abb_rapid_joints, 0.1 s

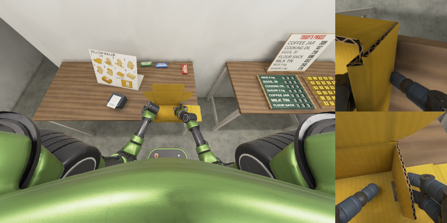R joints -15 -13 95 34 -38 74, 513 -113 39, 68 -16 -72, -11 -99 11, 34, tips 0 -26 144, 12 26 146, -12 24 146. L joints -21 -6 96 -31 -90 -63, 456 126 31, 25 -20 -95, 0 98 -20, 3, tips 0 5 143, 12 -15 145, -12 -15 145. Torso joints 707. Base. Head 0 66. Camera 91 0 910, 41 0 -91, 0 -100 0
T_ROB_R: MoveAbsJ [-15.1,-13.4,95.0,33.7,-38.2,74.2], vmax, fine, tool0;
T_ROB_R: g_MoveTo 33.6;
T_ROB_R: Set_thumb [0.0,-25.5,144.3];
T_ROB_R: Set_index [11.5,26.3,146.0];
T_ROB_R: Set_middle [-11.5,24.0,146.1];
T_ROB_L: MoveAbsJ [-20.6,-5.8,96.3,-31.1,-89.9,-63.2], vmax, fine, tool0;
T_ROB_L: g_MoveTo 3.1;
T_ROB_L: Set_thumb [0.0,5.2,142.8];
T_ROB_L: Set_index [11.5,-14.7,144.7];
T_ROB_L: Set_middle [-11.5,-15.3,145.3];
Set_torso [707.5];
Set_base [0.0,0.0,0.0];
Set_head [0.0,66.0];

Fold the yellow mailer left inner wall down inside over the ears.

T_ROB_R: MoveAbsJ [-11.1,-15.0,107.4,36.4,-57.7,79.0], vmax, fine, tool0;
T_ROB_R: g_MoveTo 44.1;
T_ROB_R: Set_thumb [0.0,-32.5,145.3];
T_ROB_R: Set_index [11.5,32.3,146.0];
T_ROB_R: Set_middle [-11.5,32.0,146.1];
T_ROB_L: MoveAbsJ [-20.6,-5.9,96.3,-31.1,-89.8,-63.0], vmax, fine, tool0;
T_ROB_L: g_MoveTo 0.0;
T_ROB_L: Set_thumb [0.0,-18.0,127.8];
T_ROB_L: Set_index [11.5,1.0,137.5];
T_ROB_L: Set_middle [-11.5,3.7,136.8];
Set_base [0.0,-0.1,0.0];
